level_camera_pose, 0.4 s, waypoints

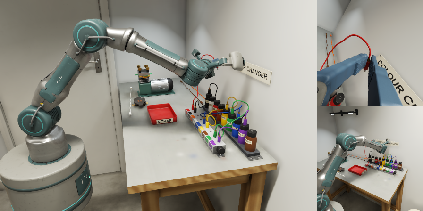R 248 231 1010, 52 6 85, 79 -40 -46, 9. Base. Camera 506, -2 39 92, 100 4 0
R562558503552506585579460454009 B500500500

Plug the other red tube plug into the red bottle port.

R565584499580502559559497420000
